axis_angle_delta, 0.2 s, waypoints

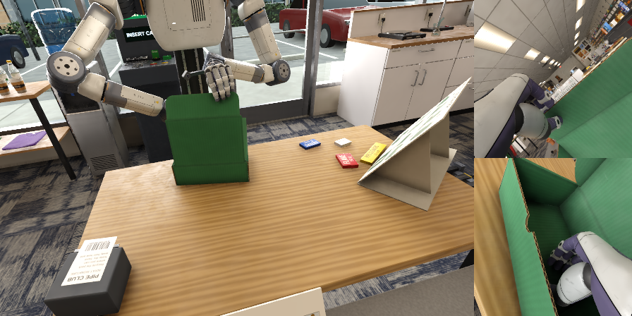R 355 -66 18, 4 2 -100, 85 53 4, 28, tips 15 26 124, 21 69 125, 4 69 126, -12 69 121, -27 71 109. L 456 14 290, 76 1 -65, -64 19 -75, 0, tips 15 -39 124, 21 -52 126, 4 -54 125, -12 -56 122, -28 -54 109. Base. Camera 1178 -124 528, -83 20 -53, 28 96 -7

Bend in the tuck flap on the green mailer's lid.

right position: -0.3 -0.1 -1.2; rotation: -0.05 0.99 -0.09 0.7; gripper: 4.0; thumb: 0.6 -1.2 0.2; index: 0.0 0.0 0.0; ring: 0.0 0.1 0.0; little: 0.0 0.0 0.0
left position: -1.0 0.5 -3.1; rotation: -0.29 -0.96 0.00 16.4; thumb: 0.1 -1.5 -0.6; index: -0.1 0.9 -0.4; middle: 0.0 0.4 -0.2; ring: 0.0 0.3 -0.1; little: 0.3 0.0 0.0
base: 0.0 0.0 0.0
